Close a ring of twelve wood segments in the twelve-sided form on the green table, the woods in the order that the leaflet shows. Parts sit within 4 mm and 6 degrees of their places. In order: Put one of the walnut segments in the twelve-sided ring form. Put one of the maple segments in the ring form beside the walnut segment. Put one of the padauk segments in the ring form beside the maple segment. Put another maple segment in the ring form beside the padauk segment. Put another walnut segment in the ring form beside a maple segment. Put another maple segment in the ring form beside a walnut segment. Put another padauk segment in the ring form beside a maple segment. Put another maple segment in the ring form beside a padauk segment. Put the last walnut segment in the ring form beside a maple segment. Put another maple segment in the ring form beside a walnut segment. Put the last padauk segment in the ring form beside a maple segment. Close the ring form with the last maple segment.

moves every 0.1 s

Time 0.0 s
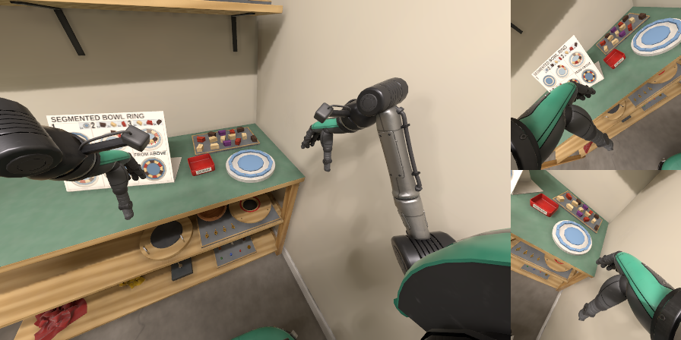C541 R543574352500600500469500595096t515488623i521606624m504606625r487607622l472604602e584589285 L432574311501600500531500405096t515512623i521394624m504394625r487393622l472396602e380558234 E483537

hold
B502500501
B505501505
B511502511
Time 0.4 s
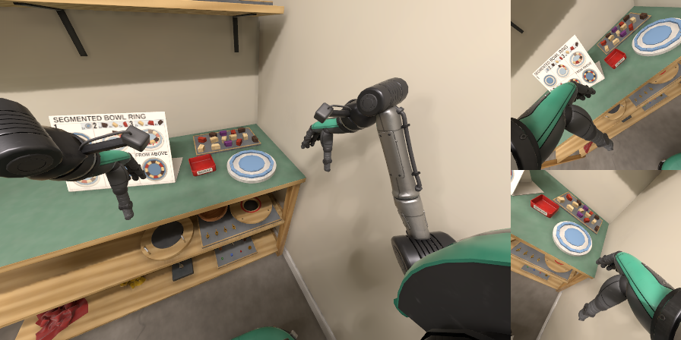C541 R543574352500600500469500595096t515488623i521606624m504606625r487607622l472604602e584589285 L432574311500600500531500405096t515512623i521394624m504394625r488393622l472396602e380558235 E483537

B517503517
B522504521
B527505526
B532506530
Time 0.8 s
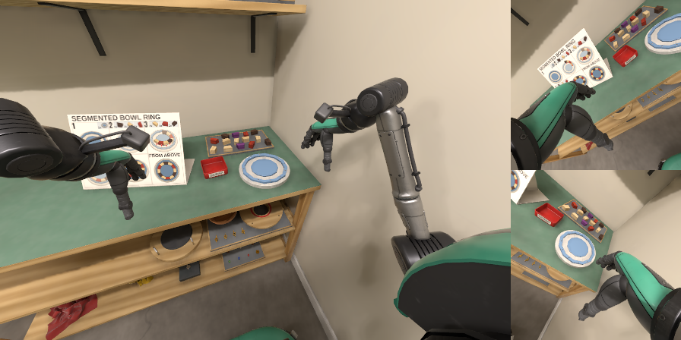C541 R543574352500600500469500595096t515488623i521606624m504606625r487607622l472604602e586589283 L432574311500600500531500405096t515512623i521394624m504394625r487393622l472396602e381558234 E483537

B535507534
R499500501 B538508537
B540508540
B542508541
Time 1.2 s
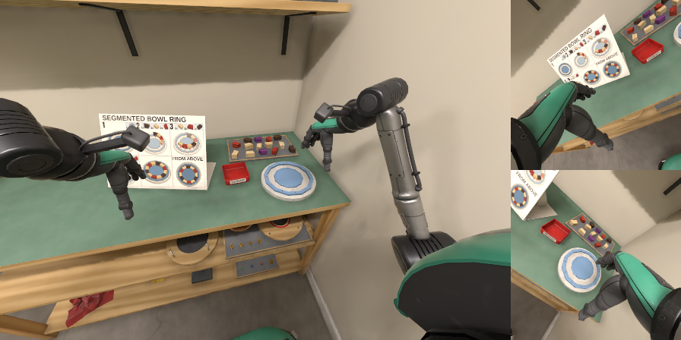C541 R543574352500600500469500595096t515488623i521606624m504606625r487607622l472604602e586589282 L432574311501600500531500405096t515512623i521394624m504394625r487393622l472396602e381558234 E483537

B543509542
B544509542
B542509541
B541508539
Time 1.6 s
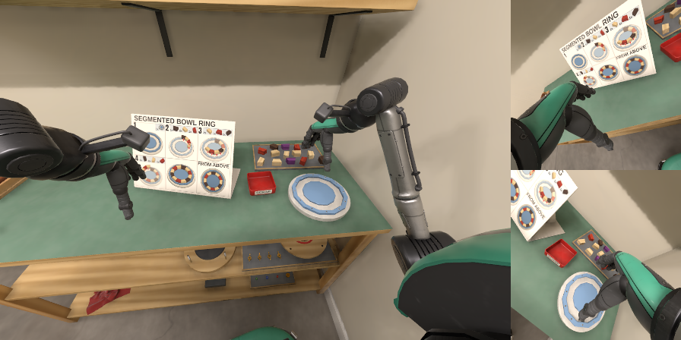C541 R543574352501600500469500595096t515488623i521606624m504606625r487607622l472604602e586589281 L432574311501600500531500405096t515512623i521394624m504394625r487393622l472396602e381558233 E483537

B539508537
B536507535
B531506531
B527505527
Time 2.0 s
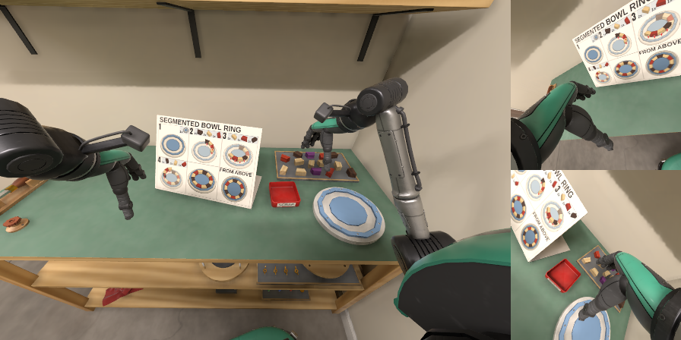C541 R543574351501600500469500595096t515488623i521606624m504606625r487607622l472604602e586589282 L432574311501600500531500405096t515512623i521394624m504394625r487393622l472396602e381558233 E483537

B523504522
B518503517
B512502511
B506501506
